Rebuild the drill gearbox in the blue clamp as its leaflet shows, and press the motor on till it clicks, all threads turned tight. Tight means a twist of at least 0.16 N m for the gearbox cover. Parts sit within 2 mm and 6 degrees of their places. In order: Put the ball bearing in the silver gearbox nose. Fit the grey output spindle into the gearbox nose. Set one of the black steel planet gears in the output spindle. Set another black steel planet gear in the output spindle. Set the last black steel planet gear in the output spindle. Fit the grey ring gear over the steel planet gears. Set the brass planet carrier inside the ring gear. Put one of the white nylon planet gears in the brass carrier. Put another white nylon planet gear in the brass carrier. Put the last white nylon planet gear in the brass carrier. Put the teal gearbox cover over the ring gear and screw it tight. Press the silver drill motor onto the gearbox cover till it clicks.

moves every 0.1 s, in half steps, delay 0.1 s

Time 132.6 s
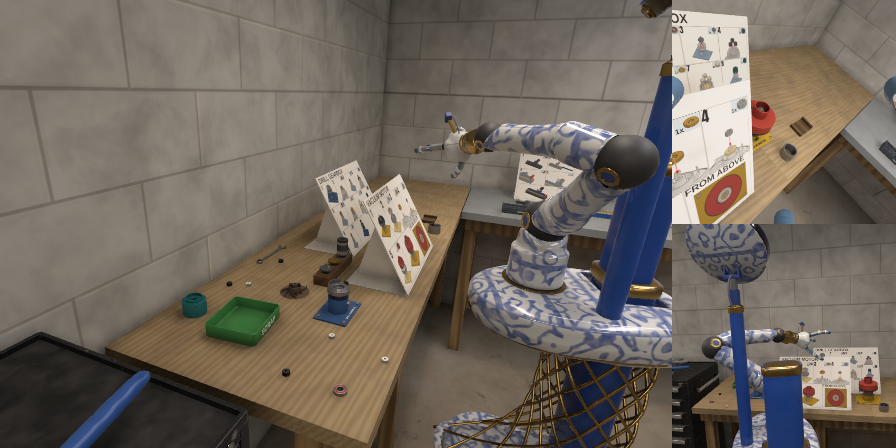C519 R586542558482529594598505518142t500418647i571541647m429541647e630526425

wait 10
R500494500
R500480500e500482500
R500466500e500464500
R500460500e498456499
R500468500e498464499
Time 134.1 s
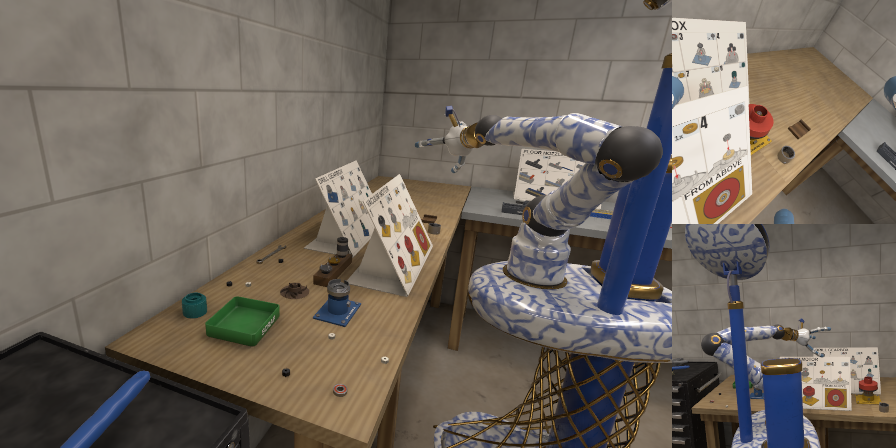C519 R586536558482529594598505518142t500418647i571541647m429541647e630520425

R500482500e500480500
hold
hold
hold
hold
hold
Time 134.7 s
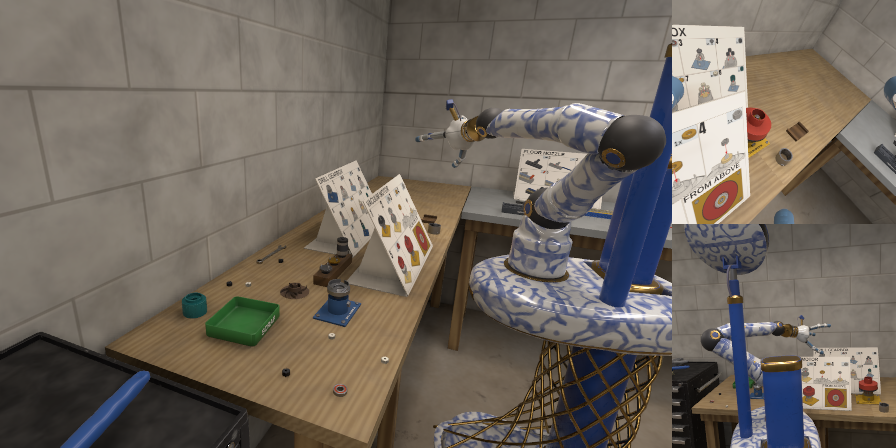C519 R586534558482529594598505518142t500418647i571541647m429541647e631517425

Re482512492
Re467522489
Re464528487
Re465528489
R502498501e462530490
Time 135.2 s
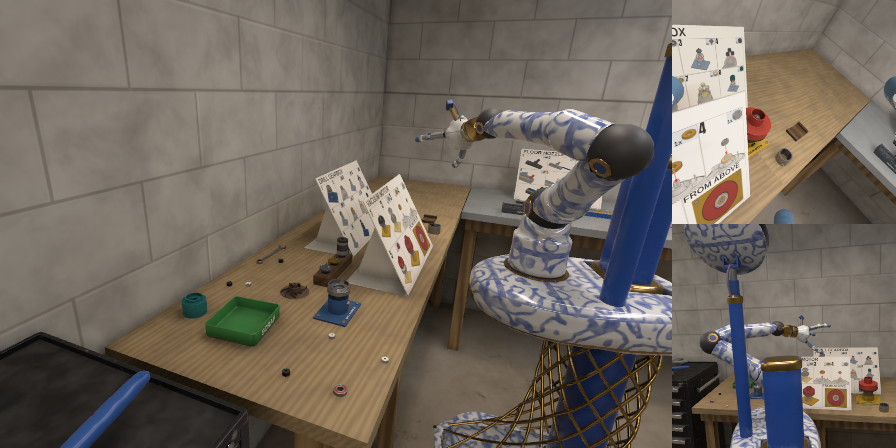C519 R586534558482529594598505518142t500418647i571541647m429541647e623523422

Re457534492
Re451538493
R497500498498498499500t500504500i497498500m503498500e457534494
R488502493498492496500t500509500i492495500m508495500e488512498
R480504486495484493500t500512500i490494500m510494500
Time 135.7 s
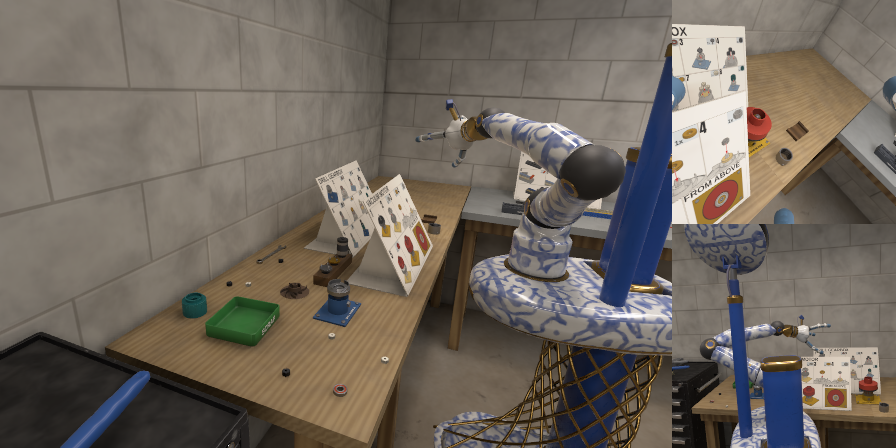C519 R584534557480530593598503520139t500422647i567539647m433539647e614531421

R472508480493478489500t500510500i491495500m509495500
R466512474490474485500t500507500i491495500m509495500
R462514469489470482500t500506500i491495500m509495500
R460516466490468481500t500505500i491495500m509495500
R460518466493466480500t500506500i491495500m509495500
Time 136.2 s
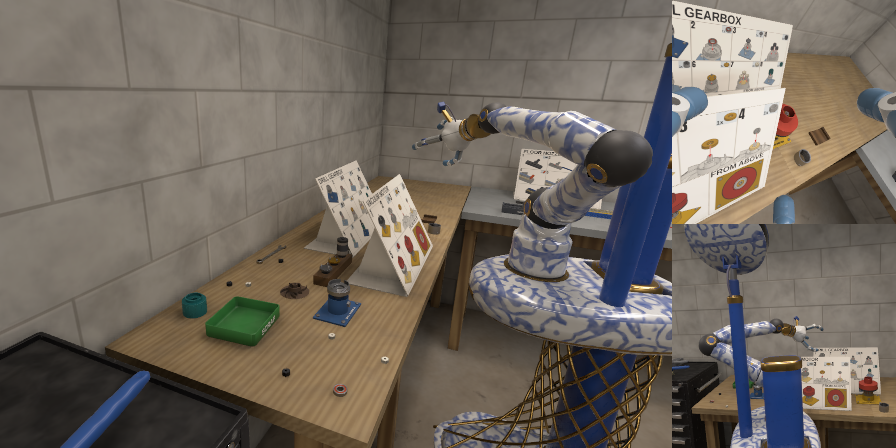C519 R574538549462542582589491545105t500437647i551530647m449530647e627522422

R461518464493466480500t500507500i491495500m509495500
R462520462493466480500t500508500i490495500m510495500
R464520461493466480500t500508499i490494499m510494499
R465522460495466481500t500508499i490494495m510494495
R467522461495466481500t500508500i490494491m510494491
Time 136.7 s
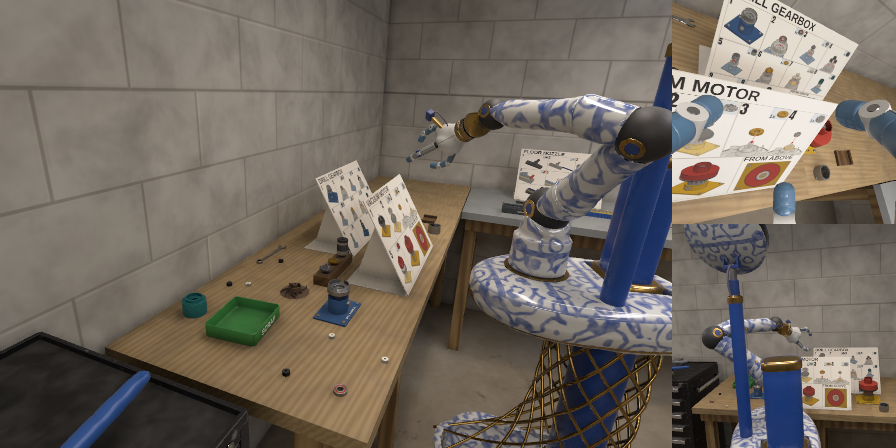C519 R565543539449553568571481568078t500447646i538522646m462522646e641512428

R468522459495466481500t500508500i489494487m511494487e534468533
R469522457496464482500t500511495i490494490m510494490e520476525
R471524454497464480500t500512491i497498494m503498494e509486517
R473526455497466480500t500512488i497498498m503498498e506484517
R475526454499466481500t500512491e501488514
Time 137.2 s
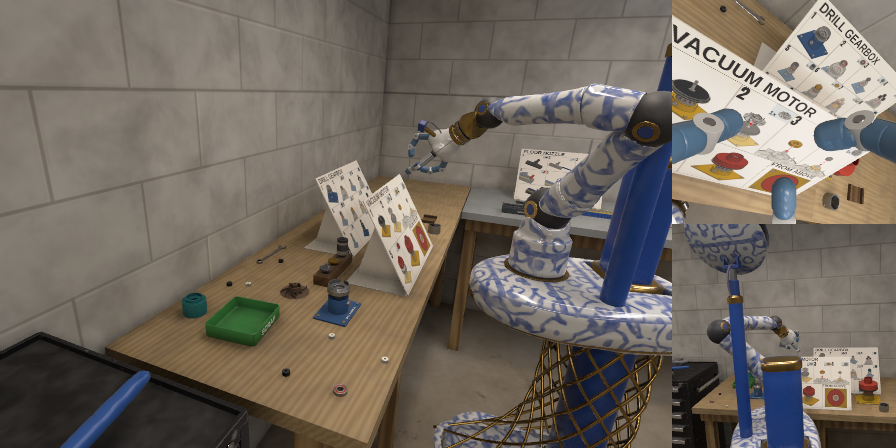C519 R556551526441566547539472588047t500466636i526515633m474515633e645507434

R476526452499464481500t500507499i495497498m505497498e499490511
R479526451499464481500t500494505i499500500m501500500e497490510
R479528451501464482500t500496502i500500501m500500501e494490510
R482528451500464484500t500501496e495490509
R485528450501464482500t500506494e496490511
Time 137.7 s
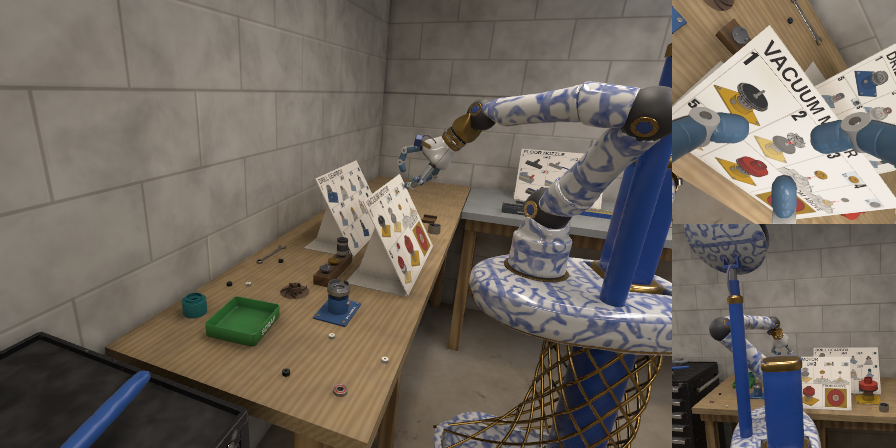C519 R551558514440574531508467594044t500467636i524514633m476514633e644505436

R486528451501464482500t500505496e496490511
R489528450503464483500t500503498i493496496m507496496e495492509
R490530448503464483500t500501500i500500499m500500499e493494505
R493530448503464483500e493496505
R495530449503464483500e494494506
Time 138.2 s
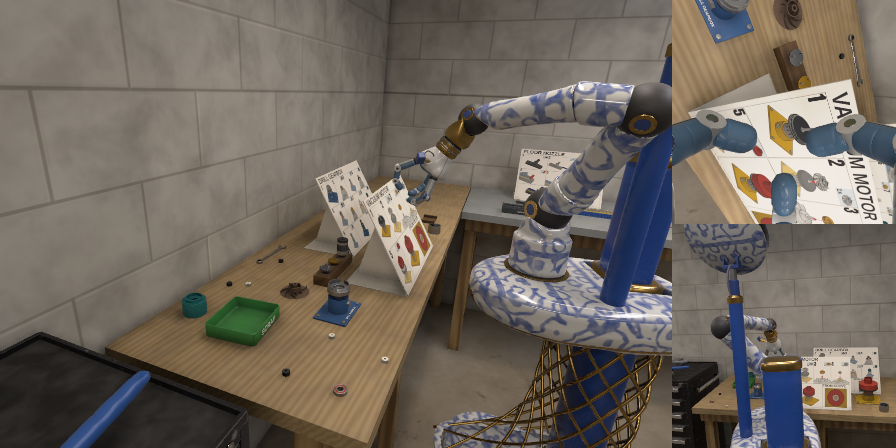C519 R548566500446583515472466590038t500472633i523513632m477513632e643504437

R499530449504464484500e499490513
R501530450504464484500i500500501e497492510
R502532448503464486500e496494507
R502532448503464486500
R506532448504464484500e498490512
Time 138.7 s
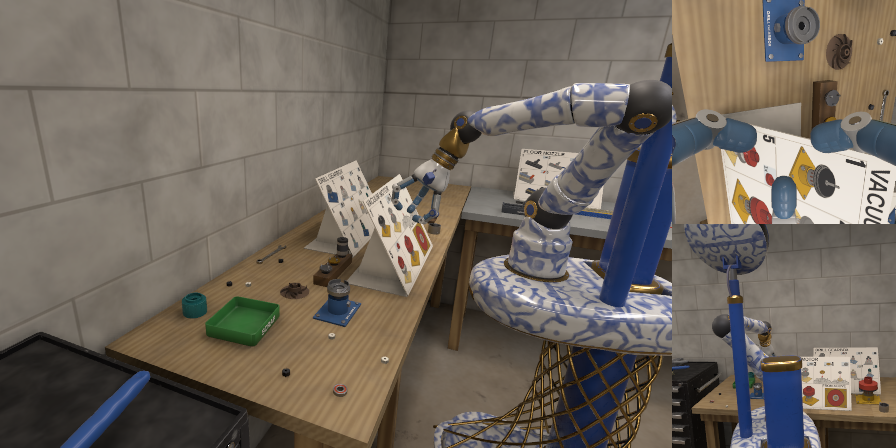C519 R548575486455589502441468574040t500472633i524514633m476514632e642502439

R510530450506464485500e495496504
R510532450506464485500e499492511
R511532451506462485500e501482523
R515532453505462487500
R517530454505464487500
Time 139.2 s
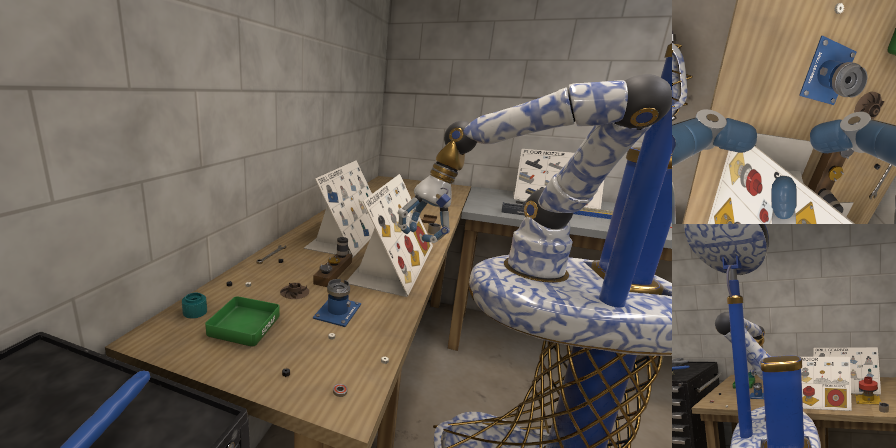C519 R551583472468594495416474547040t500472633i524514633m476514632e642499442

R519532454507464488500
R519532454507464488500
R522532457508464486500
R524530458506464485500e492498502
R525530459507464488500e494500499
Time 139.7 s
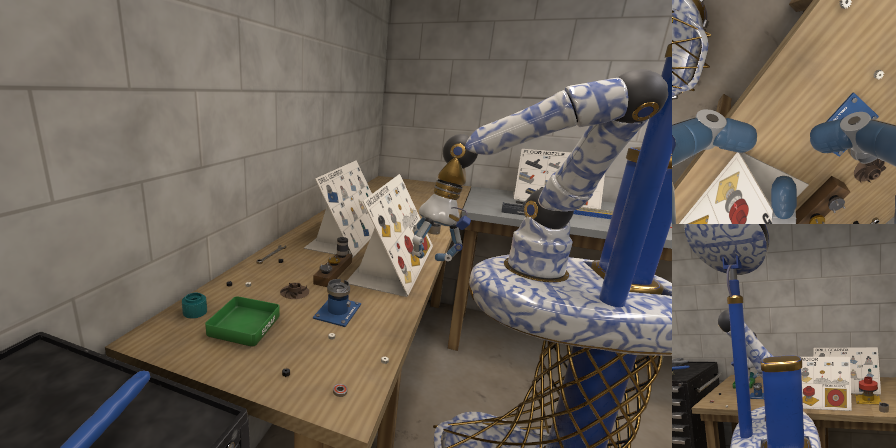C519 R557592460481598493403482516040t500472633i524514633m476514632e641498444

R526530462507464488500e494500499
R528532463507462488500e494502499
R530532464507462488500e496504495
R530528467507464488500
R530526471507468488500
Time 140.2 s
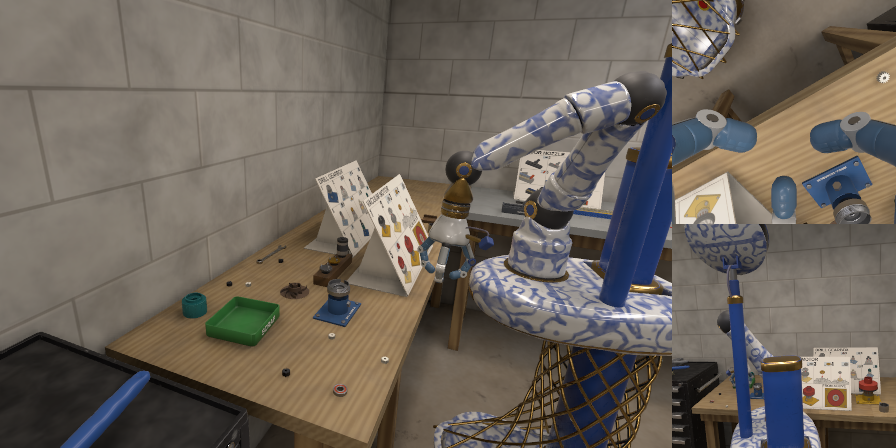C519 R565600450494600496402493481040t500472633i524514633m476514632e640499443

R525524475506472490500
R522520481507476492500
R517514487503482495500
R508506493
hold
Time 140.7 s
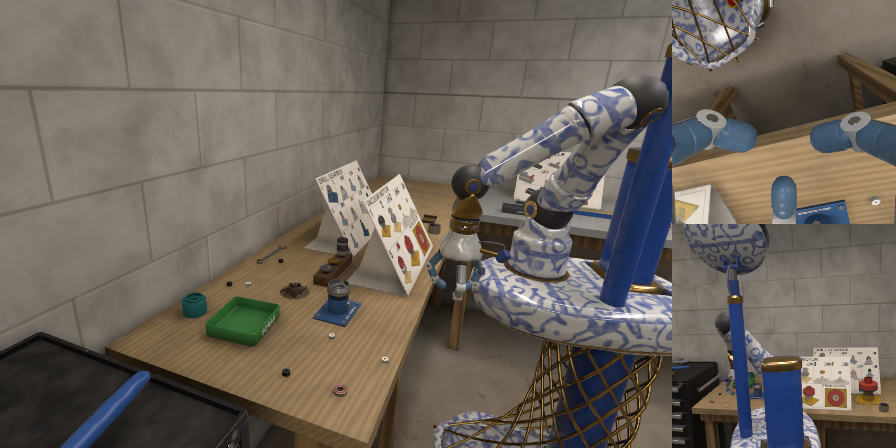C519 R570605446500600500407500463040t500472633i524514633m476514632e640500441

R500498500500500500500
hold
B500501500
B502506497
B505513494
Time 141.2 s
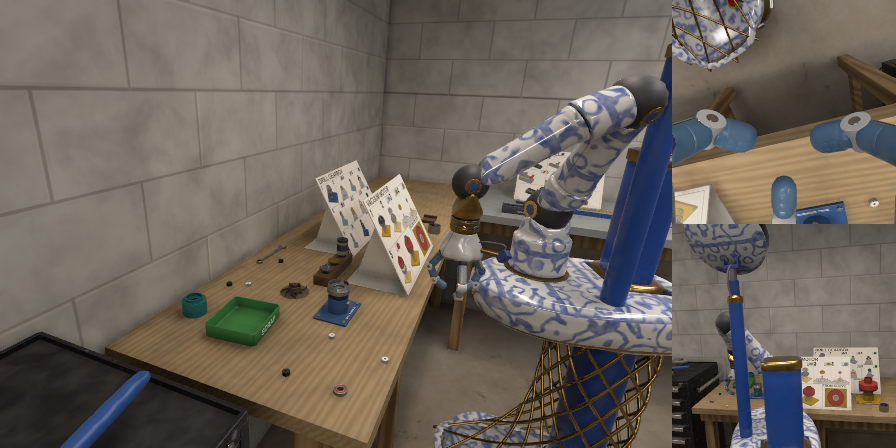C519 R570605445500600500407500464040t500472633i524514633m476514632e639500441

B509522490
B512531486
B515538482
B517544479
B520550477
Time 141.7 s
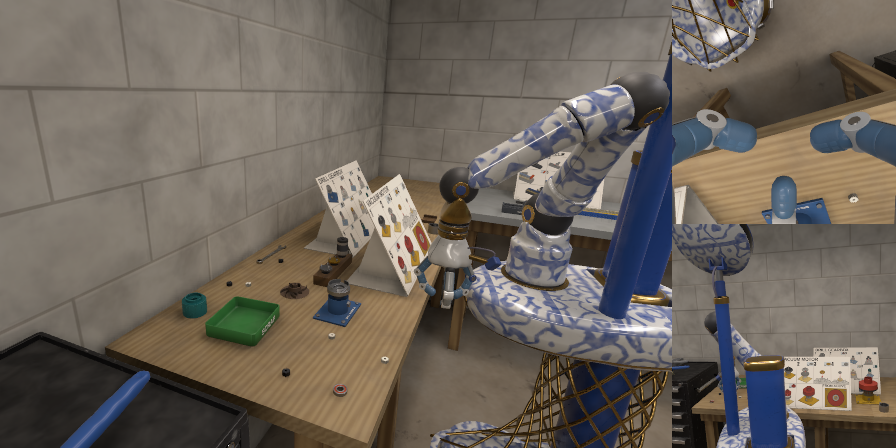C519 R558605434500600500405500469040t500472633i524514633m476514632e627500426

B522555475
B523557474
B523559473
B523559473
B523558473
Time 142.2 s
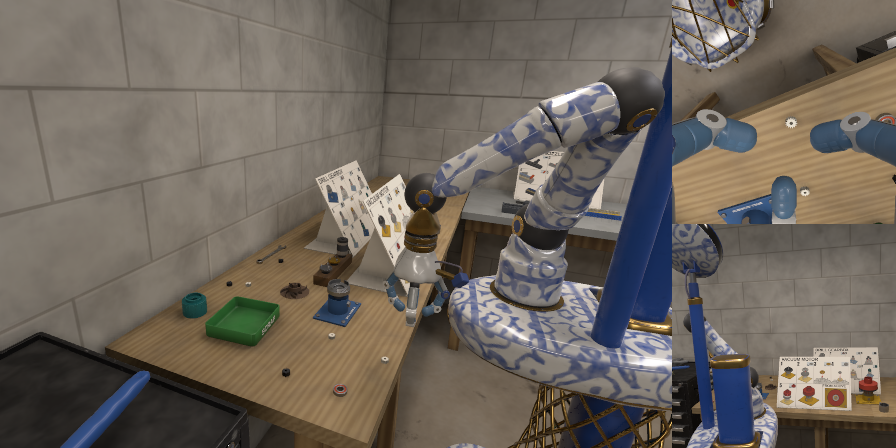C519 R537605416500600500402500478040t500472633i524514633m476514632e605500402

B522556475
B521552476
B519546479
R501500503 B516541481
B513534485
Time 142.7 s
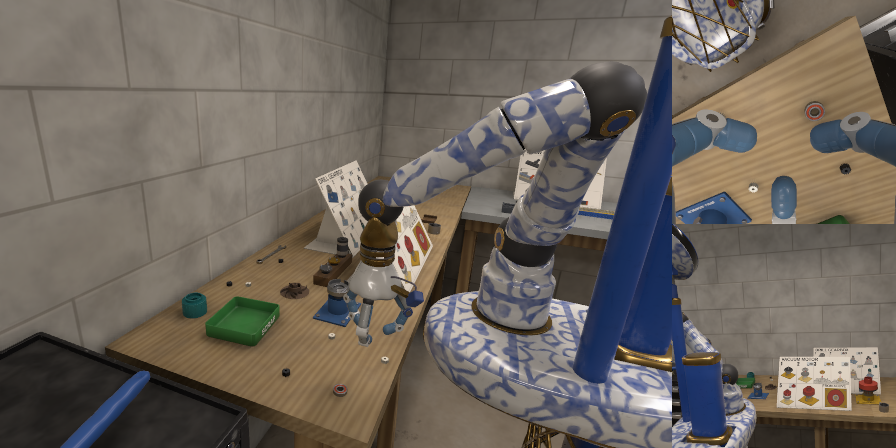C519 R516605402500600500401500486040t500472633i524514633m476514632e583500382

B510526488
B506517492
hold
hold
hold
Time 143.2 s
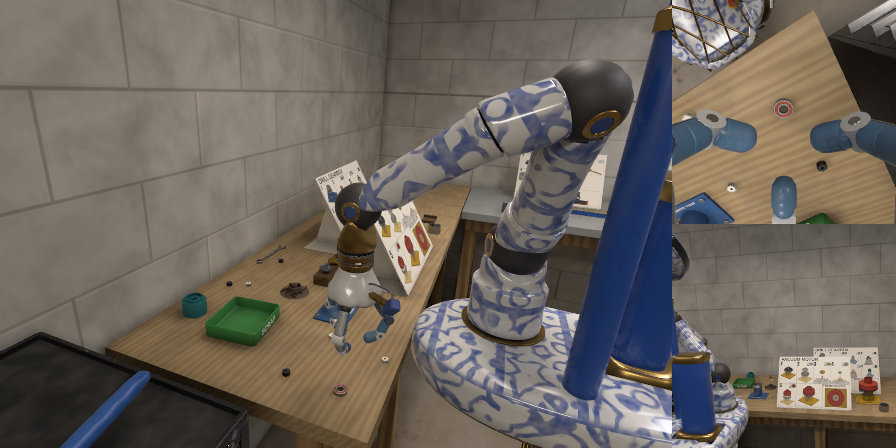C519 R510605399500600500401500489040t500472633i524514633m476514632e576500377

hold
hold
hold
hold
hold
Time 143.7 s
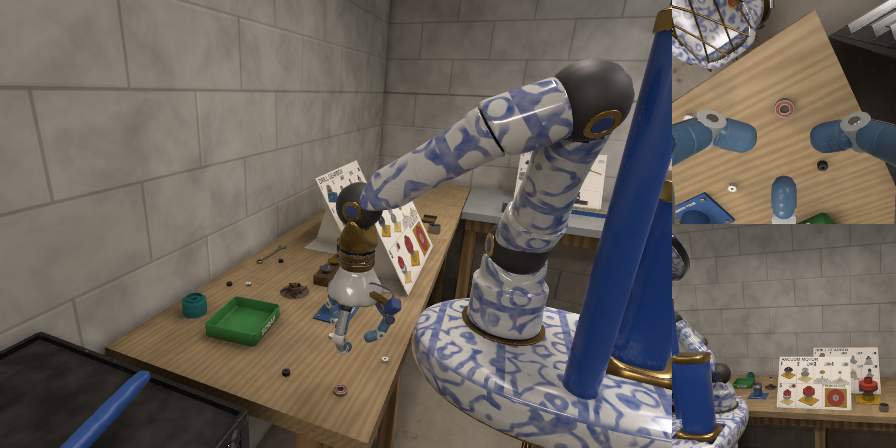C519 R510605399500600500401500489040t500472633i524514633m476514632e576500377

Re498492512
Re493472544
R502500501e488460569
Re486460577
R500500500e484468574
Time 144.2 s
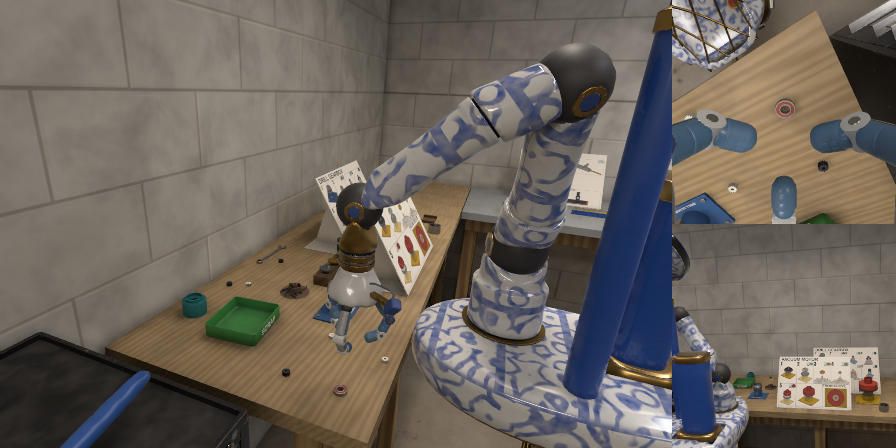C519 R510605399500600500401500489040t500472633i524514633m476514632e575493389

Re484474569
Re485480563
Re488486550
hold
hold
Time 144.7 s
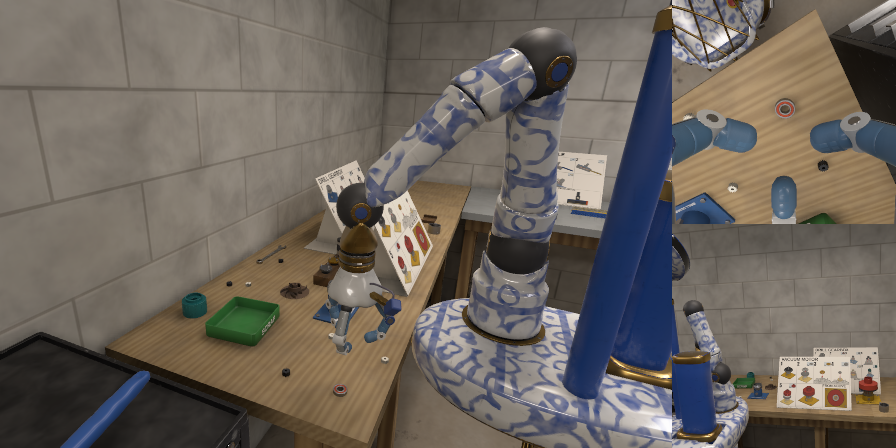C519 R510605399500600500401499489040t500472633i524514633m476514632e572488402

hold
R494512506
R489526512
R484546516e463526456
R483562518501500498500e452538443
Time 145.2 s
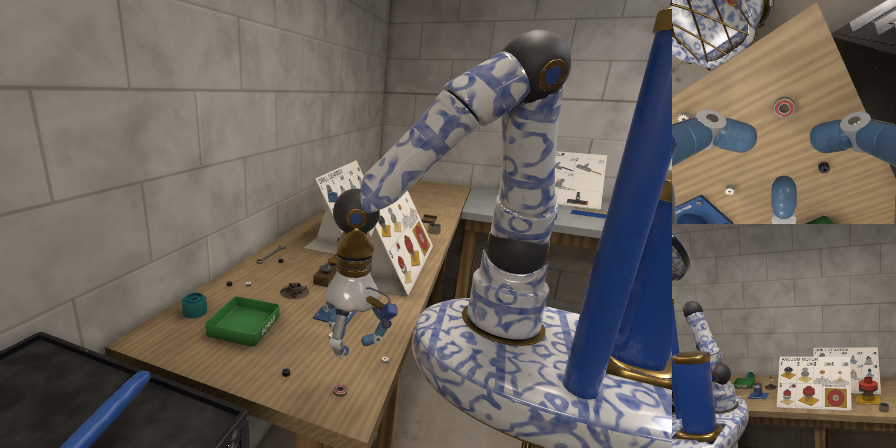C519 R508610401500600500401500489040t500472633i524514633m476514632e567491397

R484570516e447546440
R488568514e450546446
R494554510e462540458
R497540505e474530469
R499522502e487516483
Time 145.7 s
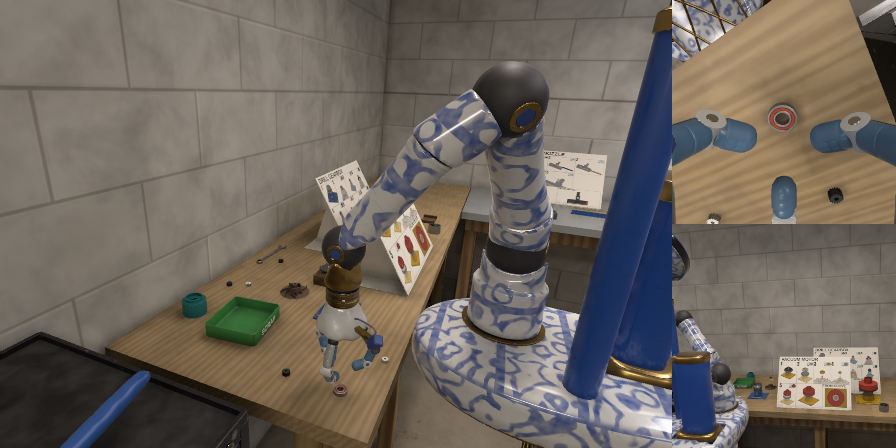C519 R506626404501600500401501489040t500472633i524514633m476514632e555502384

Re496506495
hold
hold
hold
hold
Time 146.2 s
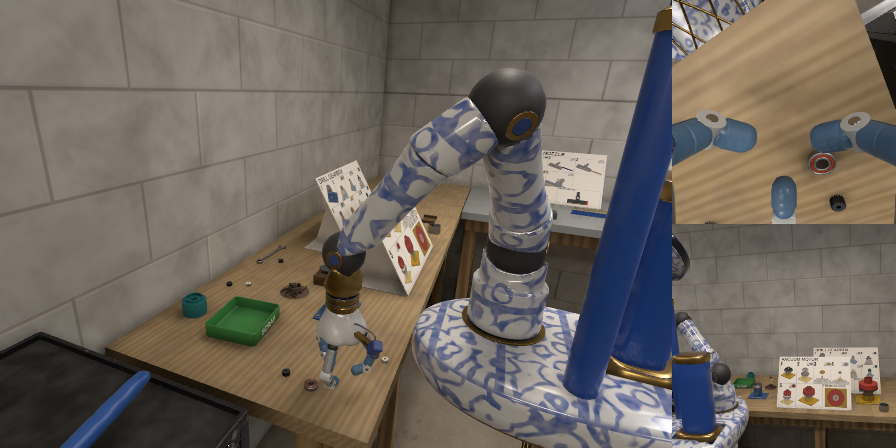C519 R505627404501600500401501489040t500472633i524514633m476514632e555503384

R489492503500506500500
R475484507500514500500
R461486508500524500500
R453492510499530502500
R450498511499530502500
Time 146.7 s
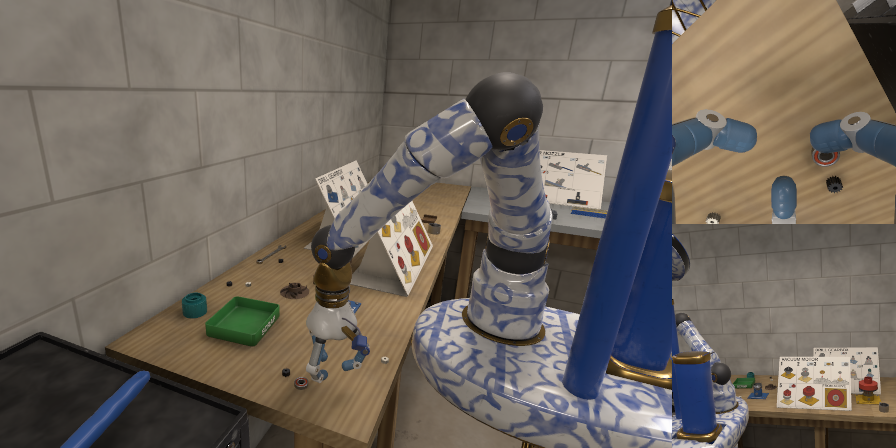C519 R498625405500600500400500504040t500472633i524514633m476514632e552506382

R452504512500530500500
R458508509500524500500
R468510507501518503500
R485508503501510503500
hold
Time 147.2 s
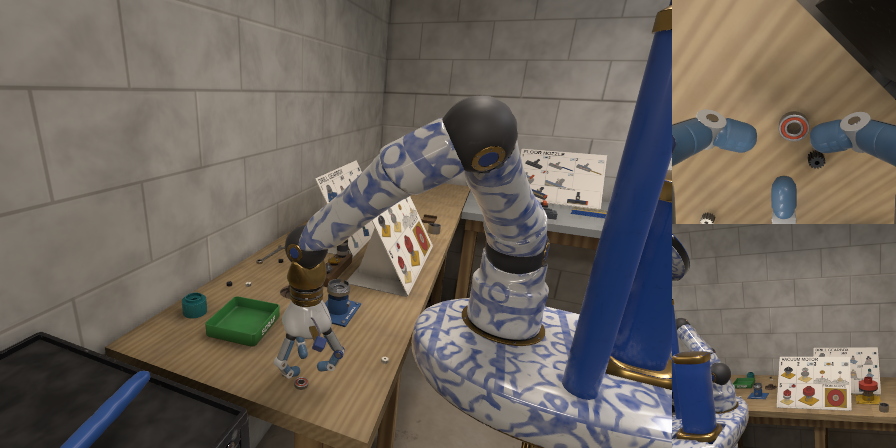C519 R489626407500600500403500523040t500472633i524514633m476514632e545512380

R500500500
hold
hold
R499504502500504500500
R496510502500510500500
R494516503500514500500
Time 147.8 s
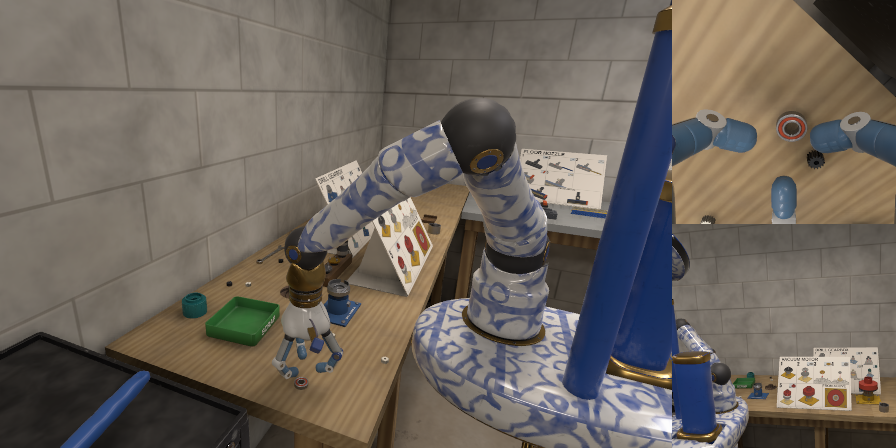C519 R489627408500600500404500527040t500472633i524514633m476514632e545513379

R492520502500516500500
R491522504500518500500
R492524502499518502500
R496530502
R499532502500504500500
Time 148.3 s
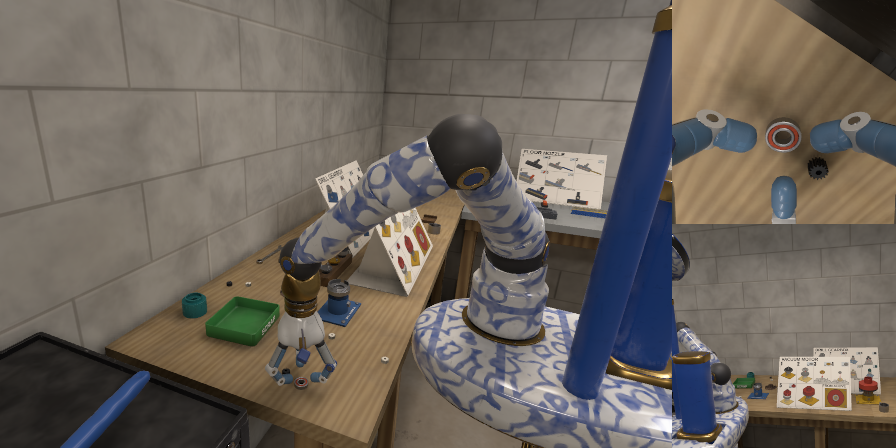C519 R487634408500600500408500540040t500472633i524514633m476514632e540518378

R499528502
R499520502
R500510500e496510495
Re498508495
R500504500
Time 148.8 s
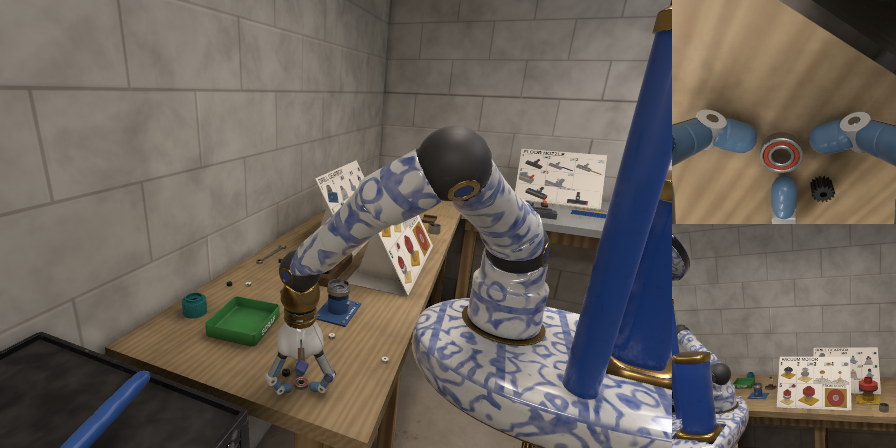C519 R486638408500600500408500540040t500472632i524514632m475514632e538521377

Rt500503501i498499501m502499501
Rt500508501i493496501m507496501
Rt500512501i491494501m510494501
Rt500502499i497498499m503498499
Rt500506495i490494493m510494493
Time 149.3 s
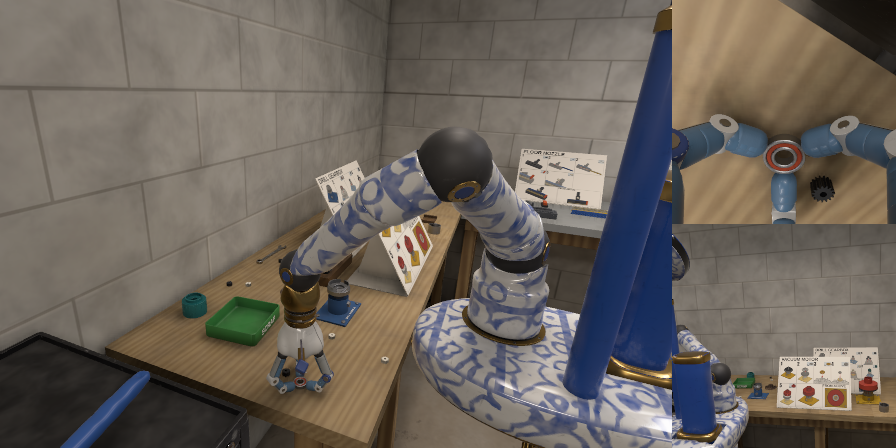C519 R486638408500600500408500540025t500480633i518510633m482510633e538521377

Rt500511492i483491487m516491487
Rt500513492i482490487m518490487
hold
Ri484491489
Rt500511494
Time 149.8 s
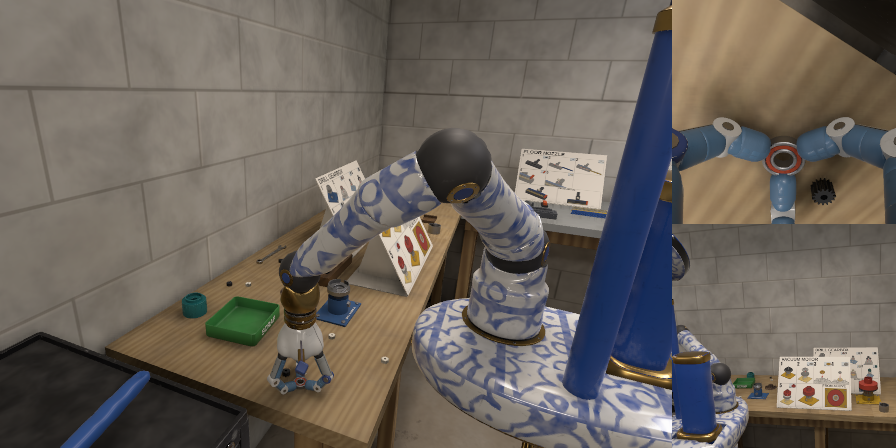C519 R486638408500600500408500540022t500481630i516509630m483509630e538521377

hold
R500498500
R500488500500498500500
R501474503500496500500
R505458512500494500500
R508446523500490500500
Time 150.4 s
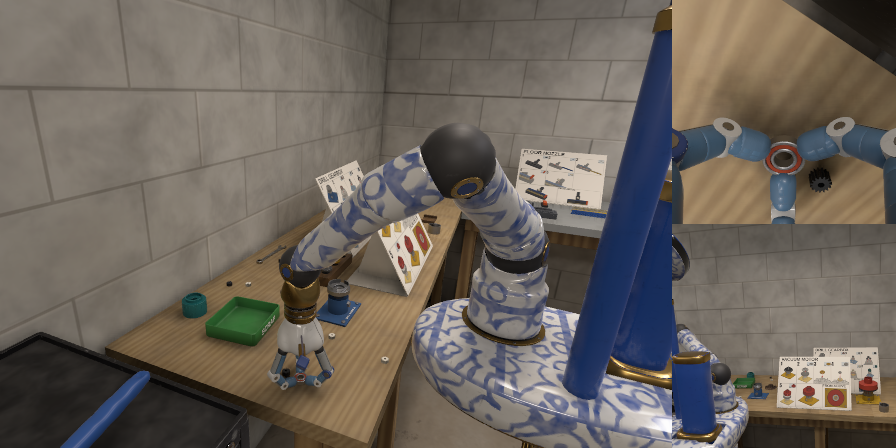C519 R487632410500600500407500537022t500481630i516509630m483509630e540518378

R512440544500486500500
R517438560500482500500
R521442576499480497500
R526450584499478497500
R528458589501478498500
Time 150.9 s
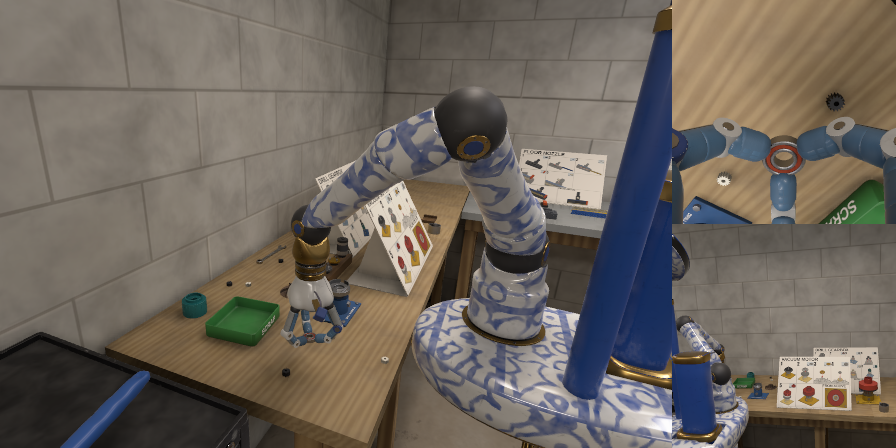C519 R492618426500600499402500522021t500481630i516509630m483509630e544507388

R528462594500476500500
R528468594501476498500
R527472595501476498500
R527476595501478498500
R528478594500480500500
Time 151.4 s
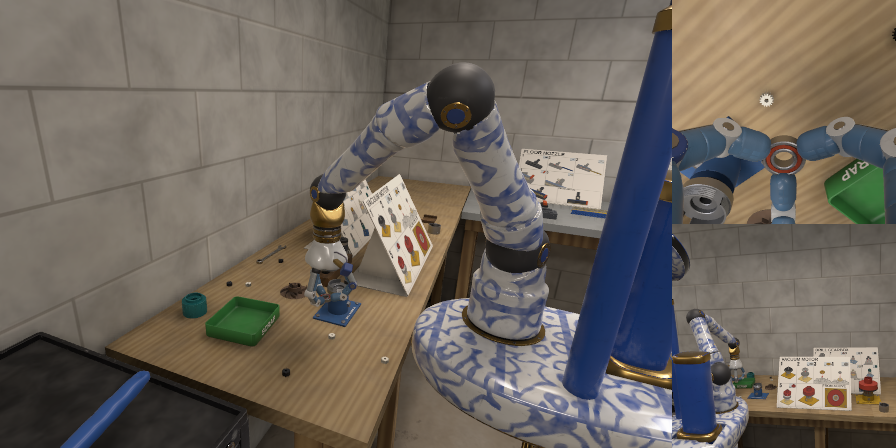C519 R499610450500600499400500501021t500481630i516509630m483509630e544500403

R525482585502482501500e496488553
R522486575503486499500i483491488m516492489e495492545
R516492557501490498500
R511496541501494498500
R507498520
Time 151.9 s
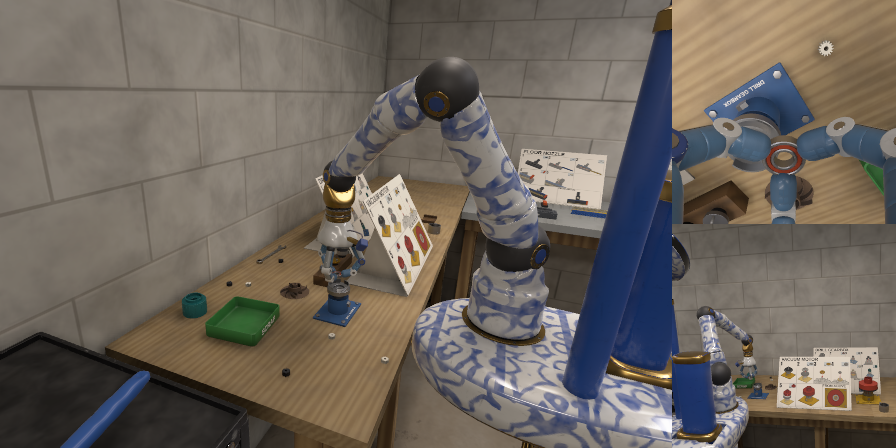C519 R504607468500600499401500489021t500482630i516509630m483509630e543498414

R503498506
hold
hold
B501497499
B502489498
B502483497
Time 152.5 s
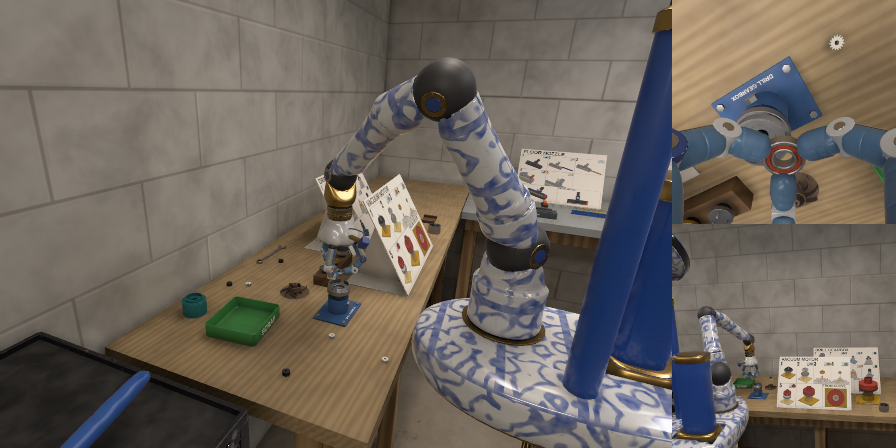C519 R505607470500600500401500489021t500482630i516509630m483509630e543498416

B502485497
hold
hold
hold
hold
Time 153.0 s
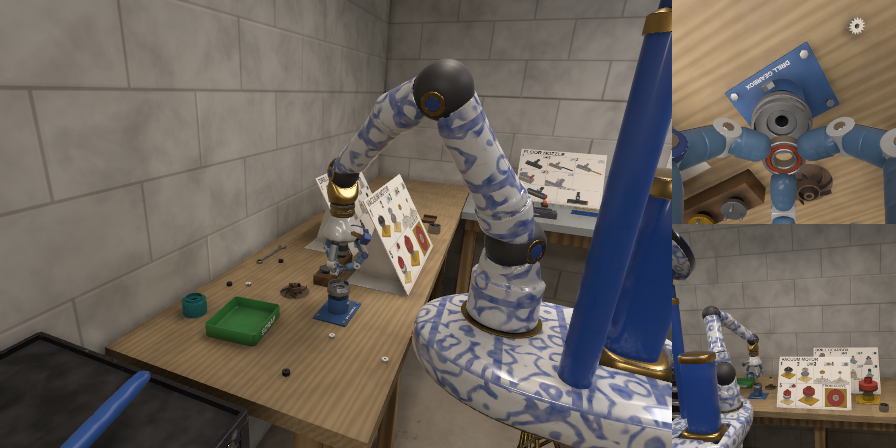C519 R506607475500600500401500489021t500482630i516509630m483509630e544498420

hold
hold
R498510503
R498522508
R497526510
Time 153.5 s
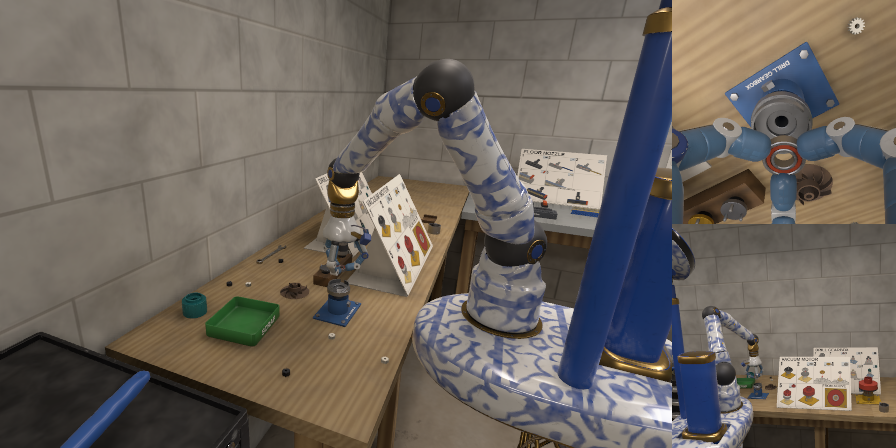C519 R506608476500600500401500490021t500482630i516509630m483509630e542499421

R497524510501500503500
R499514506
hold
hold
hold
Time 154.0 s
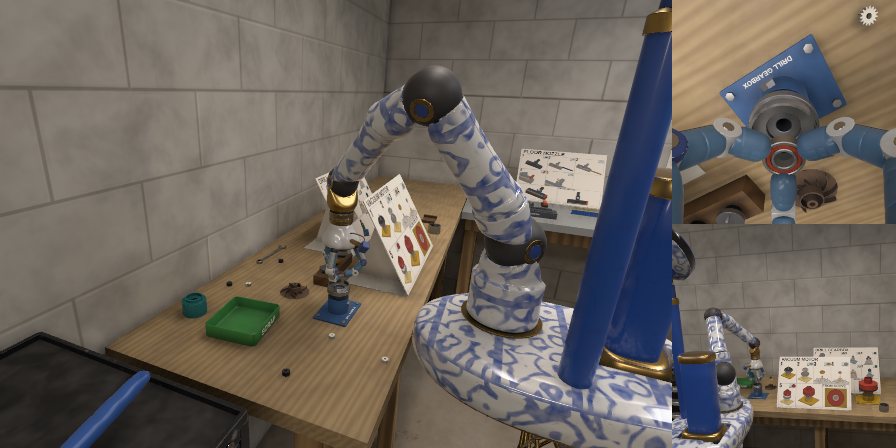C519 R506612477499600500401499489021t500482630i516509630m483509630e540501422

hold
R500502500
R500506500
R499510502498500499500
R501512503
R501512503
R500510500
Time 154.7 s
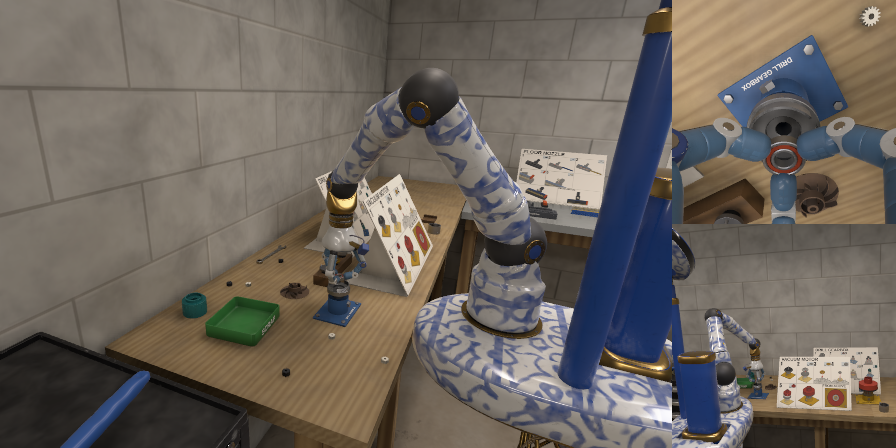C519 R506615478500600499401500489021t500482630i516509630m483509630e538502423

R501508498
R500508500
R500508500e489510491
R500506500e487512486
Re493508489
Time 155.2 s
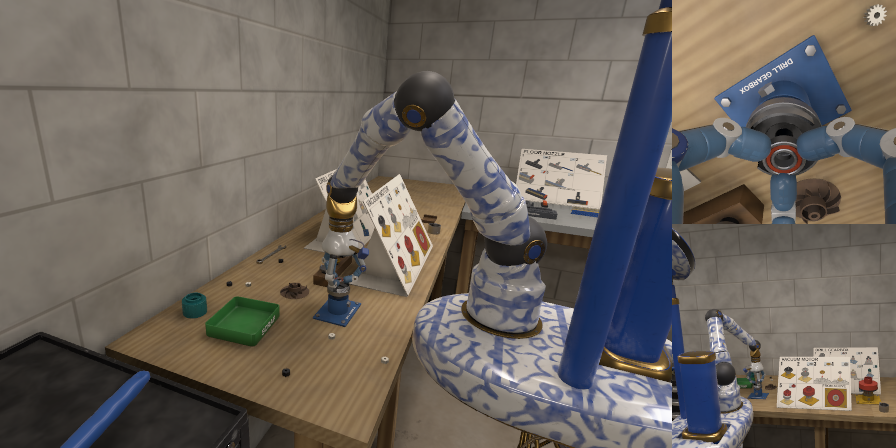C519 R506617477500600499401500489021t500482630i516509630m483509630e536504422

hold
hold
hold
Rt500508496i486493491m513494492
Rt500503499i495497498m505498498
Rt500499500i500500501m500500501
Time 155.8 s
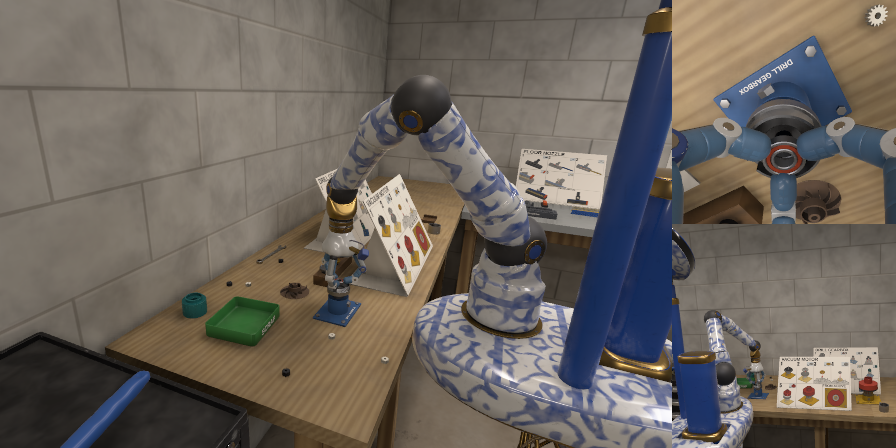C519 R506617477500600499401500489022t500481631i516509631m483509630e536505421

Ri501501500m499500500
Rt500498499i501501499m499501499
hold
hold
Rt500498501i501501501m499501501
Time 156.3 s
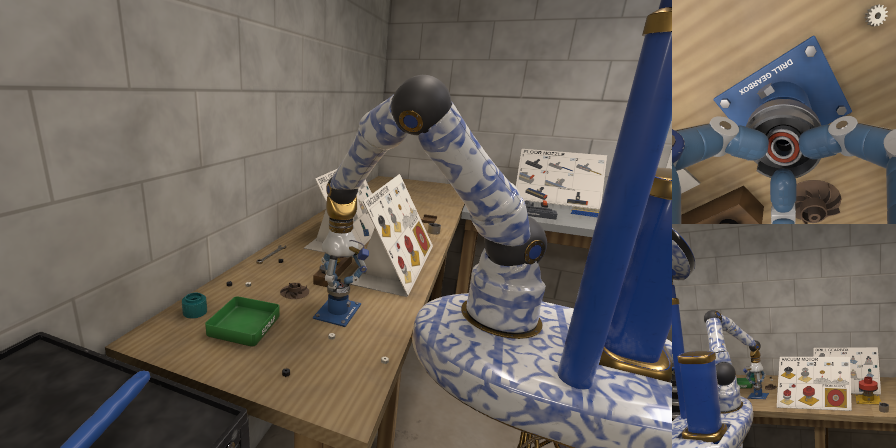C519 R506617477500600499401500489025t500479630i518510631m482510630e536505421

Rt500498502i502502502
Rm498501502
Rt500499501
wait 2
R500486504500504500500
R499472511500510500500t500497500i503502500m498501500
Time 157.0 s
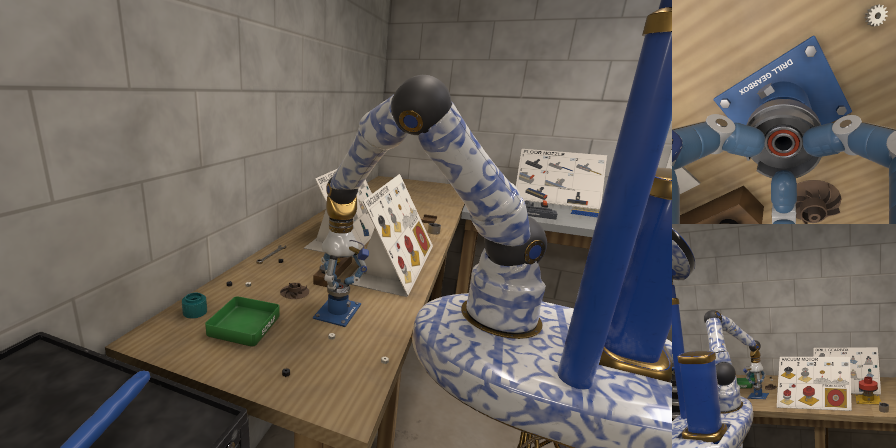C519 R506617477500600499401500490030t500477632i520511632m480511632e536504421

R494470527500518500500t500494500i505503500m495503500
R490476542500526500500
R488486553500534500500
R487490555500538500500
R487494555500538500500
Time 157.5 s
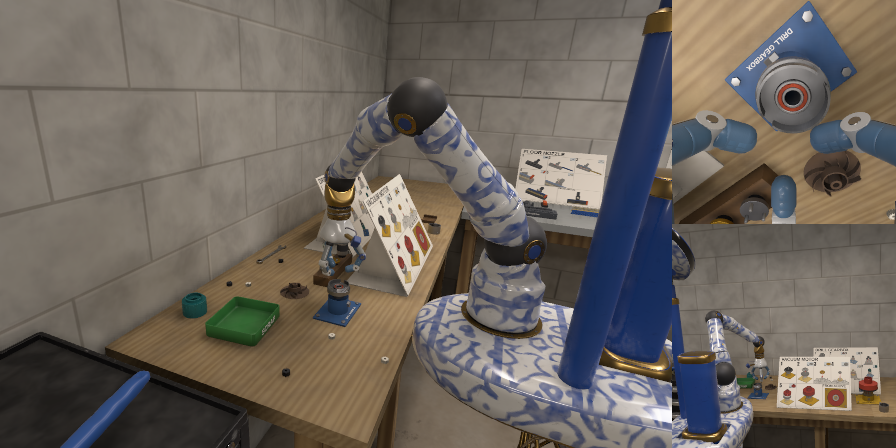C519 R504611487500600499401500512041t500471632i524514632m475514632e532508424

R489498556500538500500
R490500554500538500500
R488502553502538501500
R488504553502538501500
R488506553502538501500
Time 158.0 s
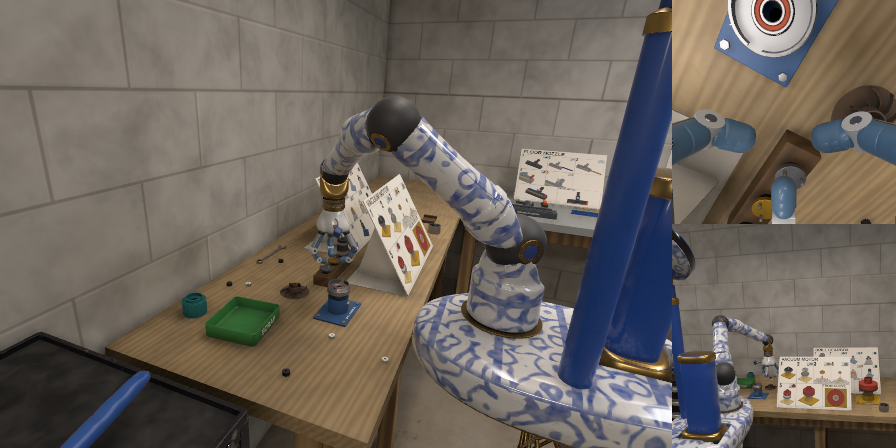C519 R501611501500600499411500545041t500471632i525514632m475514632e524516433

R488508553500538500500
R488508553500538500500
R488512553502534501500
R491514548502528501500
R493518537502522501500
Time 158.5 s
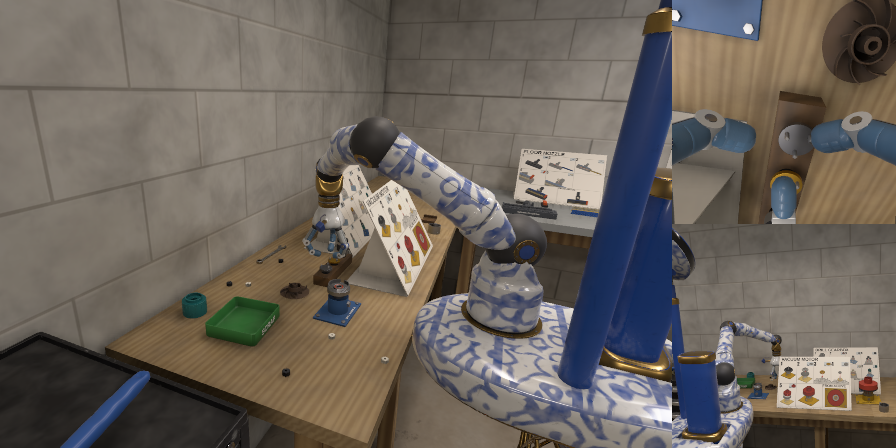C519 R498614516501600499432501574041t500471632i525514632m475514632e519525443

R495518525502518501500
R498512512
hold
hold
hold
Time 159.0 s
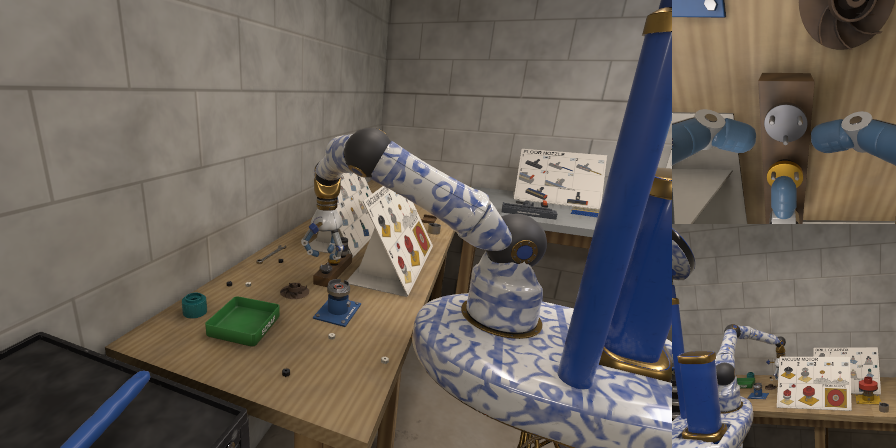C519 R497616520500600500439500579041t500471632i525514632m475514632e518528446

R498512503500502500500
R497526505
R499534506500502500500
R500532504
R500528500
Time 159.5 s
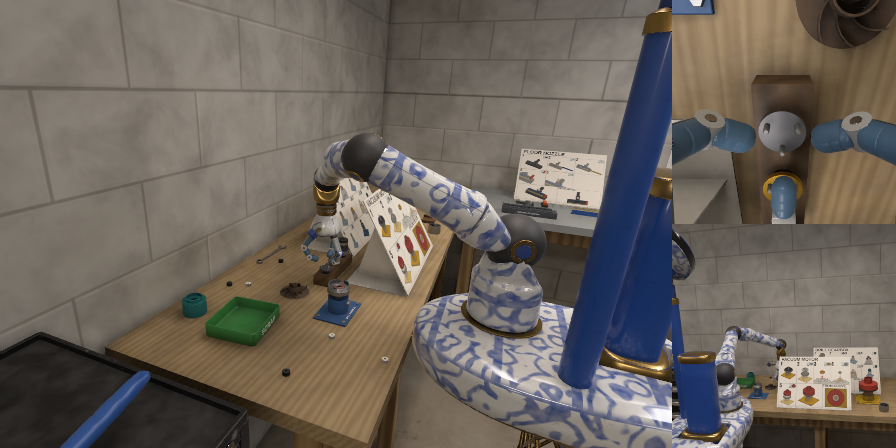C519 R497623521500600500440500580041t500471632i525514632m475514632e516532447

R500522500
hold
R500502500
R500500500
Rt500506500i496498500m504498500
hold
